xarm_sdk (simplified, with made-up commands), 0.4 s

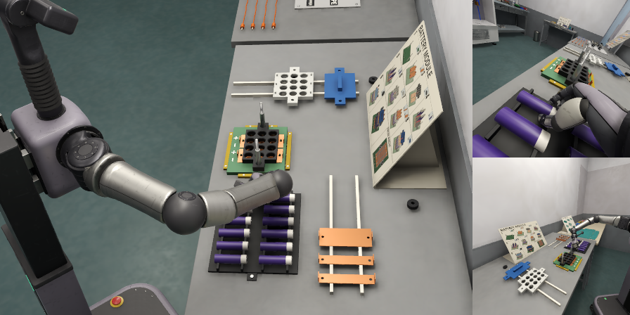R 415 -251 20, -38 32 -87, 64 77 0, 10, tips 13 24 105, 13 56 106, 5 37 61, -8 34 54. Base. Camera -195 -1310 1263, 36 65 -67, 82 -56 -9
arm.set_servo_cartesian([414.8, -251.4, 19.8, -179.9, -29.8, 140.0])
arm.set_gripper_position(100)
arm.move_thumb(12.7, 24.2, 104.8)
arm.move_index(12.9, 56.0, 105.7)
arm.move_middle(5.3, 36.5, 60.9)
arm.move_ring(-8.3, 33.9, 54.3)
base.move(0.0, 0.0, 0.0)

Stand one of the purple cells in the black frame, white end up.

arm.set_servo_cartesian([400.2, -238.5, 52.0, -179.9, -29.8, 140.1])
arm.set_gripper_position(0)
arm.move_thumb(12.8, 27.3, 104.2)
arm.move_index(13.1, 53.1, 105.2)
arm.move_middle(5.2, 36.5, 59.8)
arm.move_ring(-8.3, 33.9, 52.7)
base.move(0.0, -0.2, 0.0)
